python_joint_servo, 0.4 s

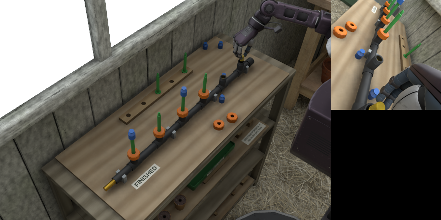R joints 79 64 -74 91 112 -70 -49, 494 -248 997, 0 0 -100, 33 95 0, 10, tips 13 26 105, 20 49 105, 5 48 106, -8 34 54, -18 33 49. Torso joints 663. Base. Camera -67 816 1960, 45 -50 -74, -74 -67 1
arm.servo_j([1.380, 1.120, -1.295, 1.584, 1.957, -1.230, -0.848])
arm.gripper.move(0.010)
arm.move_thumb(0.013, 0.026, 0.105)
arm.move_index(0.020, 0.049, 0.105)
arm.move_middle(0.005, 0.048, 0.106)
arm.move_ring(-0.008, 0.034, 0.054)
arm.move_little(-0.018, 0.033, 0.049)
torso.move(0.663)
base.move(0.000, 0.000, 0.000)

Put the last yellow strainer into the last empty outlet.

arm.servo_j([1.341, 1.120, -1.300, 1.583, 1.948, -1.196, -0.870])
arm.gripper.move(0.007)
arm.move_thumb(0.014, 0.028, 0.104)
arm.move_index(0.020, 0.047, 0.105)
arm.move_middle(0.005, 0.047, 0.105)
